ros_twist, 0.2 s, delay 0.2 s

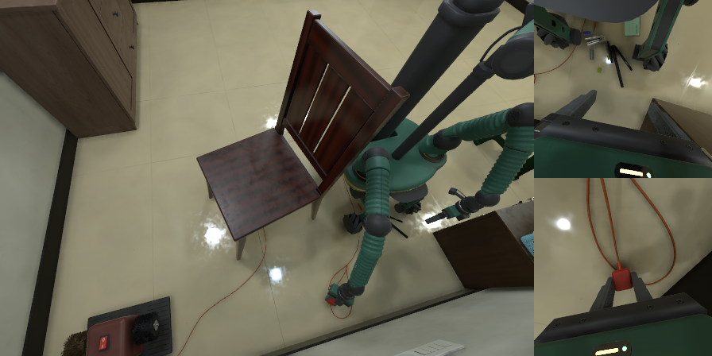R 561 -495 33, 17 -20 -97, 75 66 0, 35. L 367 102 300, 0 0 -100, 0 100 0, 110. Base. Camera 411 -868 1329, -43 19 -89, 30 95 5

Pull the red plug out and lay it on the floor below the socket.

right_twist: {linear: {x: 0.000, y: 0.000, z: 0.000}, angular: {x: 0.00, y: 0.00, z: 0.00}}
right_gripper: {position: 0.000}
left_twist: {linear: {x: 0.000, y: 0.000, z: 0.000}, angular: {x: 0.00, y: 0.00, z: 0.00}}
left_gripper: {position: 0.110}
cmd_vel: {linear: {x: 0.000, y: 0.000}, angular: {z: 0.00}}
